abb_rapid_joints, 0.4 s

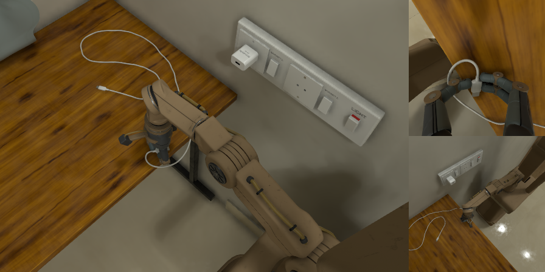R joints 5 68 37 -22 86 -10, 502 -27 -2, 4 4 -100, 93 -36 2, 12, tips 0 -15 108, 10 11 109, -10 13 109. Torso joints 275. Camera 87 298 932, 33 -40 -85, -72 -69 4
MoveAbsJ [4.8,68.4,37.1,-22.4,86.1,-9.7], vmax, fine, tool0;
g_MoveTo 12.0;
Set_thumb [0.0,-14.6,107.6];
Set_index [9.7,11.2,109.3];
Set_middle [-9.7,12.6,108.6];
Set_torso [275.4];

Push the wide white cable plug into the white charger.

MoveAbsJ [4.9,68.8,37.0,-22.2,85.7,-9.6], vmax, fine, tool0;
g_MoveTo 0.0;
Set_thumb [0.0,-2.1,100.3];
Set_index [9.7,0.3,103.2];
Set_middle [-9.7,1.5,103.4];
